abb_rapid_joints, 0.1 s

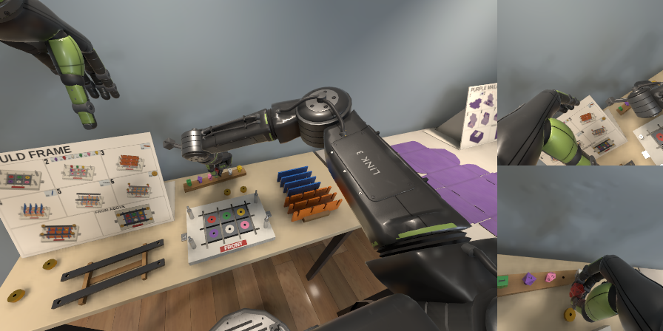R joints 102 9 -115 82 71 -80 111, 569 -47 91, -2 0 -100, 83 -56 -2, 2, tips 15 37 123, 24 60 125, 6 48 123, -10 40 62, -21 39 56. L joints 125 36 -77 100 90 -102 64, 443 128 424, 0 0 -100, -100 0 0, 96, tips 15 12 123, 21 -106 124, 4 -106 125, -13 -107 122, -28 -104 102. Torso joints 351. Base. Camera 103 -24 545, 70 -22 -68, -29 -96 0
T_ROB_R: MoveAbsJ [102.3,8.5,-115.3,81.7,70.6,-80.2,111.2], vmax, fine, tool0;
T_ROB_R: g_MoveTo 2.1;
T_ROB_R: Set_thumb [15.1,36.9,123.4];
T_ROB_R: Set_index [23.8,60.4,125.3];
T_ROB_R: Set_middle [6.1,47.7,123.2];
T_ROB_R: Set_ring [-9.7,39.6,62.2];
T_ROB_R: Set_little [-20.8,39.3,55.6];
T_ROB_L: MoveAbsJ [124.6,36.1,-76.6,100.2,90.2,-102.2,63.9], vmax, fine, tool0;
T_ROB_L: g_MoveTo 96.0;
T_ROB_L: Set_thumb [15.1,12.0,123.1];
T_ROB_L: Set_index [21.1,-105.7,124.2];
T_ROB_L: Set_middle [4.0,-106.2,125.3];
T_ROB_L: Set_ring [-12.5,-106.9,121.5];
T_ROB_L: Set_little [-28.1,-104.4,102.2];
Set_torso [350.8];
Set_base [0.0,0.0,0.0];

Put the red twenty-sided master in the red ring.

T_ROB_R: MoveAbsJ [104.0,8.3,-113.3,90.9,71.6,-86.1,119.9], vmax, fine, tool0;
T_ROB_R: g_MoveTo 0.0;
T_ROB_R: Set_thumb [16.2,43.7,121.4];
T_ROB_R: Set_index [22.7,51.4,123.3];
T_ROB_R: Set_middle [6.0,45.3,122.9];
T_ROB_R: Set_ring [-9.7,39.6,59.2];
T_ROB_R: Set_little [-20.3,40.1,54.4];
Set_base [0.0,-0.1,0.0];
